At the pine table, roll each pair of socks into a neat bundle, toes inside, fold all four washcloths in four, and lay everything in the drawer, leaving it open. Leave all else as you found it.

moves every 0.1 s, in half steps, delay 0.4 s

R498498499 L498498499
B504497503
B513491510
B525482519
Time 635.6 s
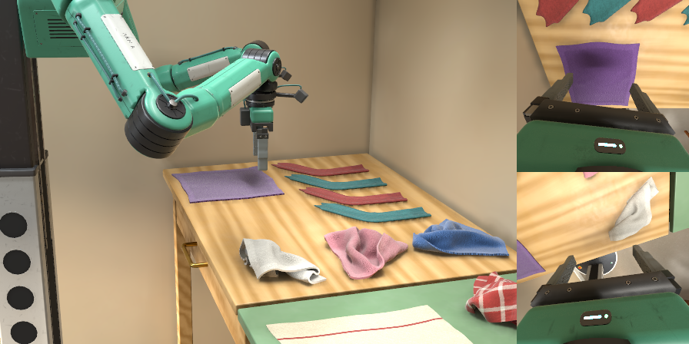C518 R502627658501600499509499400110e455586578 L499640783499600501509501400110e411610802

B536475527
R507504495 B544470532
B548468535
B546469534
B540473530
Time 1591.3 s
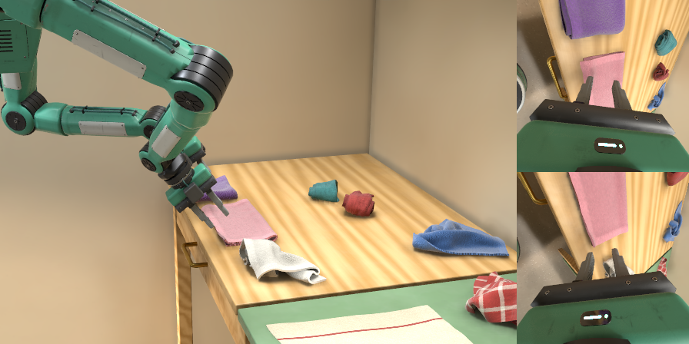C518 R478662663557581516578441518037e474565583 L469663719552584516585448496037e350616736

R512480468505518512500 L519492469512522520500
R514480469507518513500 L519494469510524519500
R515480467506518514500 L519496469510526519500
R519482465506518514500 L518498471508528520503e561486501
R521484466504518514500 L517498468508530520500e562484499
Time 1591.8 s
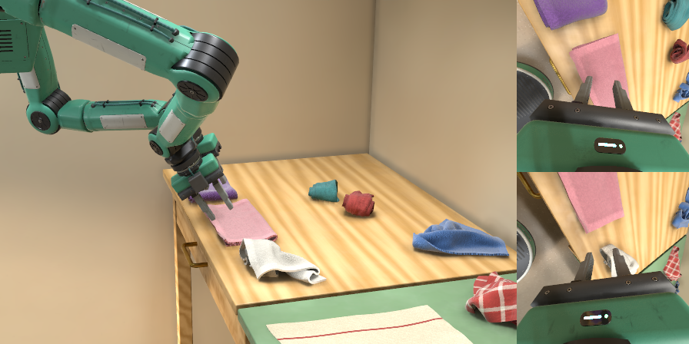C518 R481656655549586512586450506037e476559573 L475659711539591517590466474040e367615736

R523484465504518514503 L517498468508530520500
R526486464507518513500e499476463 L516498465506528519500
R529488459507518513500 L517498464506528519500
R531490460506518514500 L518498462508530520500
R530492461504516514500 L518498466507528517503
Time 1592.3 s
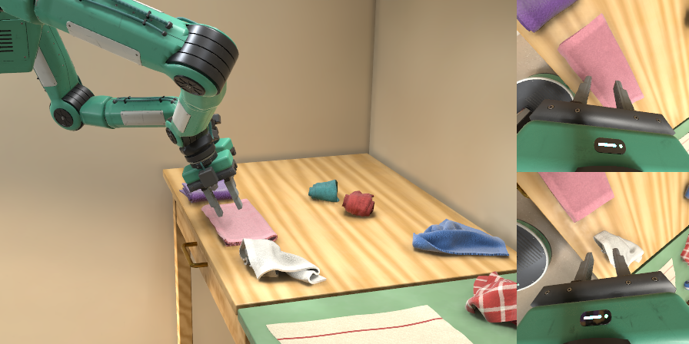C518 R486651646539592509592462488040e476554562 L480659703526595516585486449043e382612734

R519496476503510506500 L509498480503518511500
L501498494
R495498502500500500500
hold
hold
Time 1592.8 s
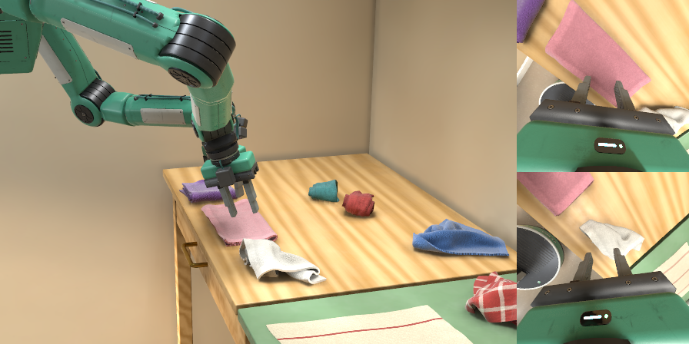C518 R494649637530595509593473474040e475549553 L485659694514598516572501430046e394609730

hold
hold
hold
R496498503
hold
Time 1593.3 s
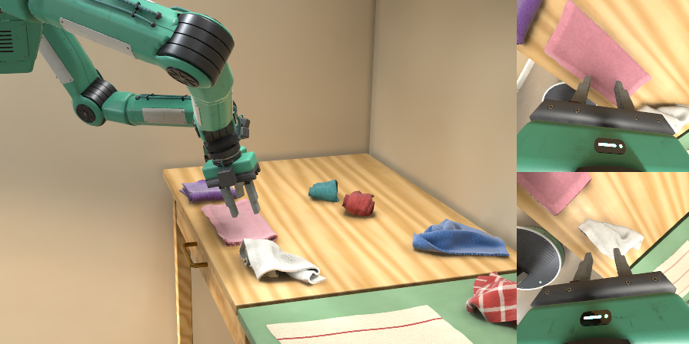C518 R494649637530595509593473473040e474549552 L485659694514598516571502429046e395608730

R496498503
hold
hold
hold
L507502479502510505500
L516506457502518510500
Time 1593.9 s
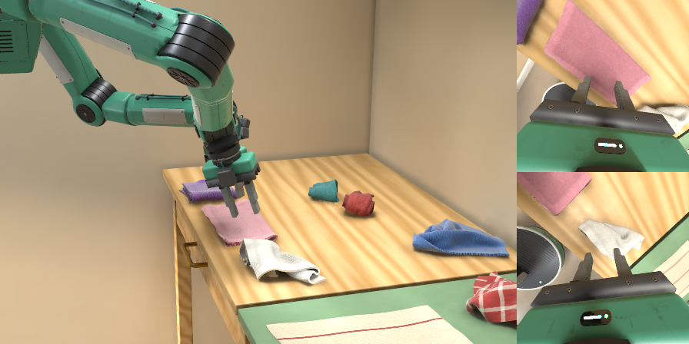C518 R494649637530595509593473473040e474549552 L485659694514598516571502430046e395608730

L522508446501522512500
L518510449501524512500
L517512455501524512500
L514512460501524512500
L512514465501524512500
L511516470501522512500
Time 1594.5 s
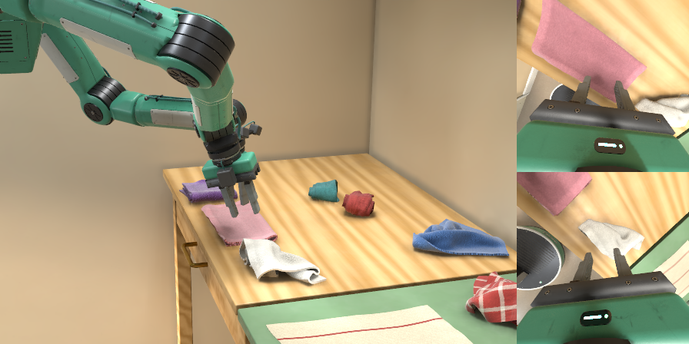C518 R494649637530595509593473473040e474549552 L490661684508599515559508420046e404605722

L510518473501522512500
L509516475502520510500
L508520481501516507500
L506524485500512504500
L504526488498510504500
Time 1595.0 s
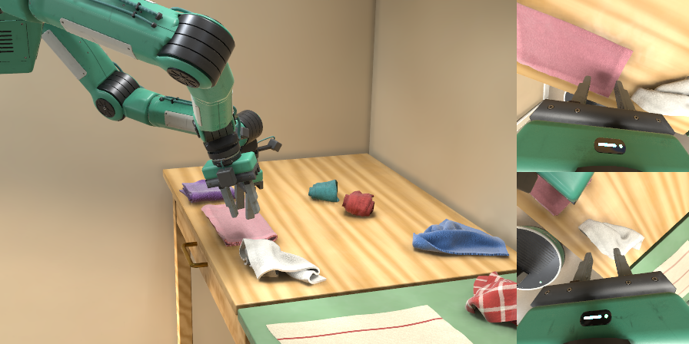C518 R494649637530595509593473473040e474549552 L494666675499599515539514409046e414600712

L504524493498510504500
L500522496
L497522501
L497520501
L496516503
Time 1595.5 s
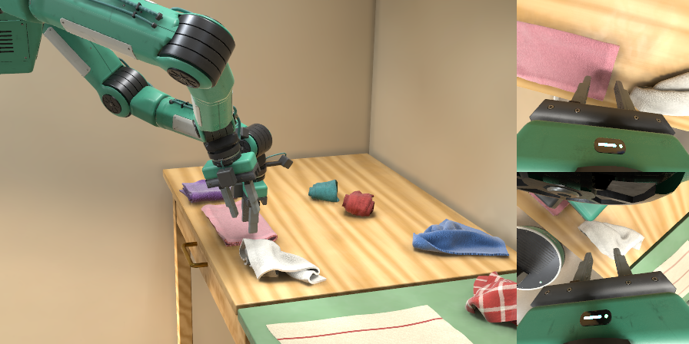C518 R494649637530595509593473473040e474549552 L496673670496599515527516405046e418596705

L497508501
hold
L497498501
L496498503
hold
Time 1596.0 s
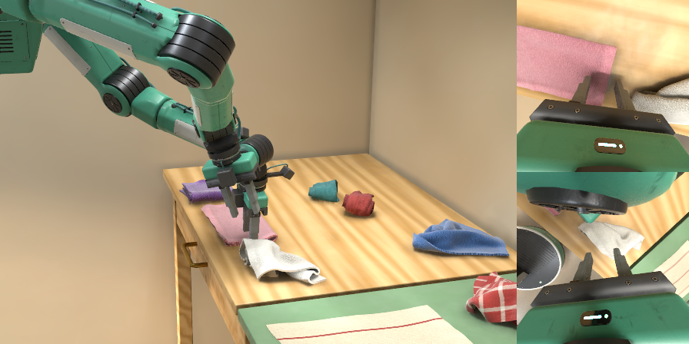C518 R494649637530595509593473473040e474549552 L496678670495599515526516405046e419596703

hold
hold
L496498503
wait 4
L496500503
L496504503
L498506504
L499504502
L497504501
L496504503
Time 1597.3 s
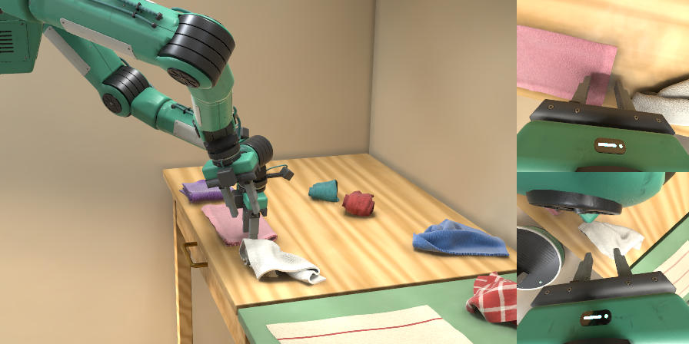C518 R494649637530595509593473473040e474549552 L496679671496599515526516405046e419596703

L496504503
L496504503
L496504503
L496506503500500500496
L495504504
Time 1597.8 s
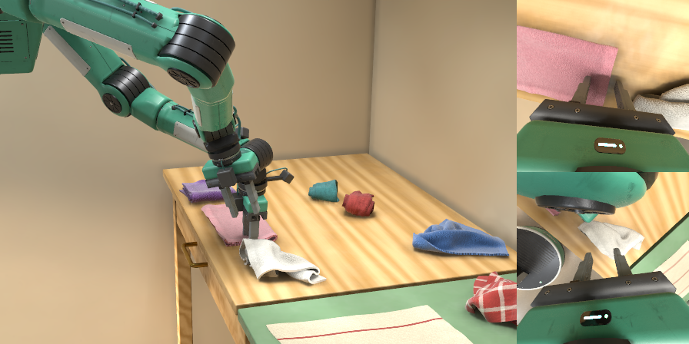C518 R494649637530595509593473473040e474549552 L496680671496599515526516405046e419595702

L495504509
L494504511500500500496
L493504512
L493502512502500501496
L493502512
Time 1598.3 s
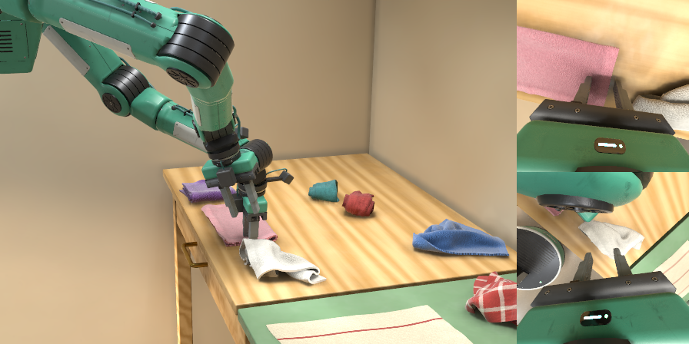C518 R494649637530595509593473473040e474549552 L496681671496599515526515405042e419596702

L494502511500500500496
L494502511
L495502509501500498496
L495502509
L495502509500498500496
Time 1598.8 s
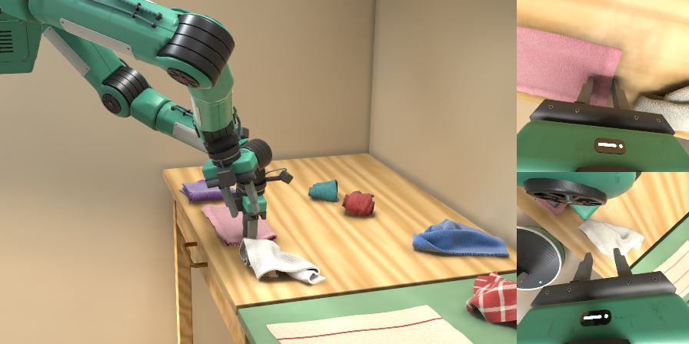C518 R494649637530595509593473473040e474549552 L495681672496599515526515405031e418596704

L494504511
L495504509500500500496
L494502511
L495504509500500500496
L495504509
